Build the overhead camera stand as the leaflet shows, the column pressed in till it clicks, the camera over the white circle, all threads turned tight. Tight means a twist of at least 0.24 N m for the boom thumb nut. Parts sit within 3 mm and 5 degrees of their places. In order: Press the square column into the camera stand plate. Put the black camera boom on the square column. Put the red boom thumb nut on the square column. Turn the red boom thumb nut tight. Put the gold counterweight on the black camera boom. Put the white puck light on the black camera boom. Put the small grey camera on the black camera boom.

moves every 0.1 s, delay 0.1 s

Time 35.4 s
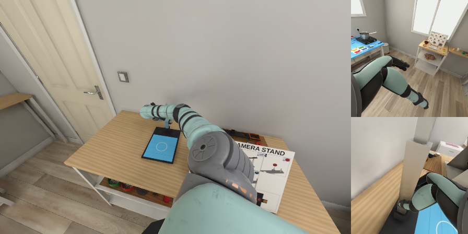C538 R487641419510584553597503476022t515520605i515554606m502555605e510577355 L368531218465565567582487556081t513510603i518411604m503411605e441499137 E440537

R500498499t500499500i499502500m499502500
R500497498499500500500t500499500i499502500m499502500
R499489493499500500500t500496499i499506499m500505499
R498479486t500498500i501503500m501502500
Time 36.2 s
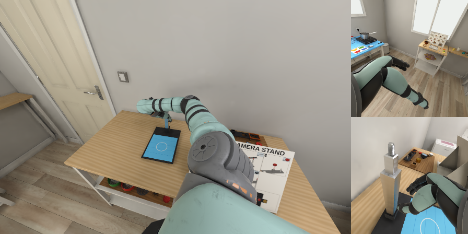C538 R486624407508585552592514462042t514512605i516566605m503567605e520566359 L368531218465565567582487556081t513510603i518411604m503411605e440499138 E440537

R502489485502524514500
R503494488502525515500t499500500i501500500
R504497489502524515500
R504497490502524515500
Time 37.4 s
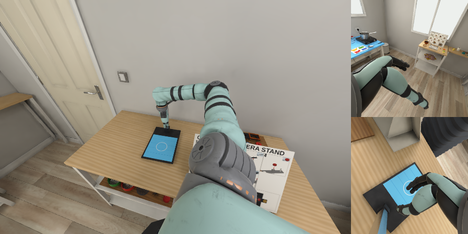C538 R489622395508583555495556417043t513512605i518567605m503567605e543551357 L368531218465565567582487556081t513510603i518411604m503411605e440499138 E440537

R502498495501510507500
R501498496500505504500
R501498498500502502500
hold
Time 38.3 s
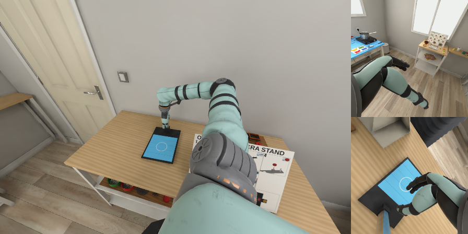C538 R489622394508583555483556419043t513512605i518567605m503567605e546550356 L368532218465565567582487556081t513510603i518411604m503411605e441499138 E440537

R501521499e501525501 L500521499e501521502
R500524500500501500500e499525501 L500525499e500521501
R500522499e499522501 L500523499e499520501
R500517499500500500500e500518501 L500518499e499520501
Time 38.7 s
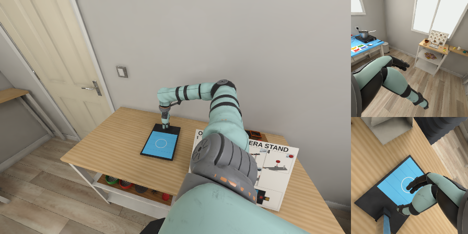C538 R492624392508583555483555418043t513512605i518567605m503567605e548551355 L370533217465565567582487556081t513510603i518411604m503411605e443499137 E440537

R501516499e500518501 L500517498e499520501
R501517498e500518501 L501518498e499521500
R501516498e500517501 L501517498e499521500
R501515499e500516501 L501516498e499522499
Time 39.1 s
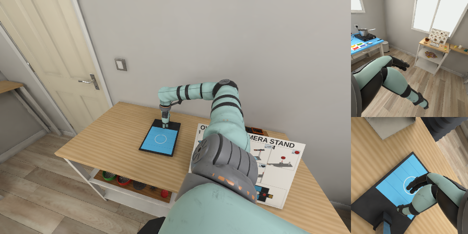C539 R495623391508583555483555418043t513512605i518567605m503567605e552549354 L373533215465565567582487556081t513510603i518411604m503411605e445498135 E440537

R501513499e500514500 L502513498e500522499
R500507499e500509500 L502507498e501518499
Re501503499 L502501498e502508500
L502498498
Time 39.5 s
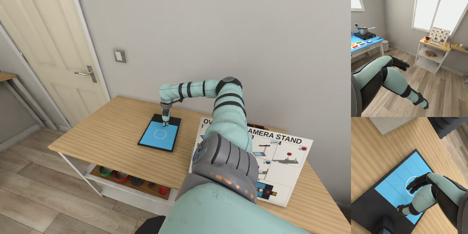C540 R498620389508583555483555419043t513512605i518567605m503567605e555546352 L376530214465565567582487556081t513510603i518411604m503411605e449498133 E440537

hold
hold
R501499499
B499500500
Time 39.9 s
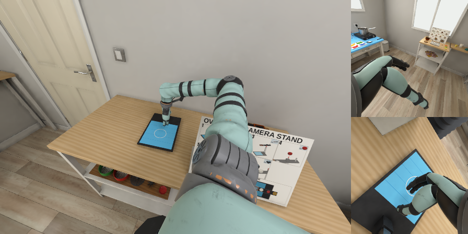C540 R498620389508583555483555418043t513512605i518567605m503567605e554546352 L376529214465565567582488556081t513510603i518411604m503411605e448498133 E440537

B493498499
B485495497
B476493496
B468490495
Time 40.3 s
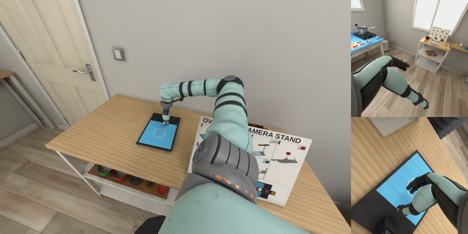C540 R499620389509583555483555418043t513512605i518567605m503567605e559545351 L377530214465566567582487556081t513510603i518411604m503411605e453498132 E440537

B460487494
B453486492
B447485491
R500499499 B442483491
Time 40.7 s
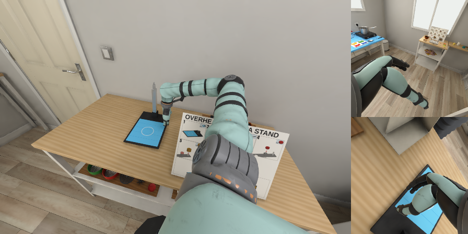C540 R498620389509583555483555418043t513512605i518567605m503567605e555545351 L377530214465565567582487556081t513510603i518411604m503411605e450498133 E440537

B439481490
B437480490
B435480490
B435481489
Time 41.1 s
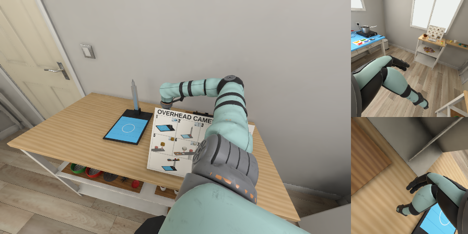C540 R498620389508583555483555418043t513512605i518567605m503567605e559546351 L376530214465565567582487556081t513510603i518411604m503411605e452498133 E440537

B437481489
B439482490
B443483491
B448484492
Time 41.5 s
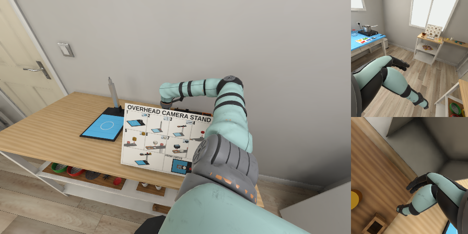C540 R497620389508583555482555418043t513512605i518567605m503567605e554546352 L376529214464565567582488556081t513510603i518411604m503411605e448498134 E440537

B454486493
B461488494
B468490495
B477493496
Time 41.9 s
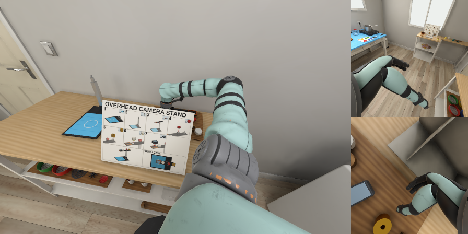C540 R497620389508583555482555418043t513512605i518567605m503567605e555546352 L376529214464565567582488556081t513510603i518411604m503411605e449498133 E440537

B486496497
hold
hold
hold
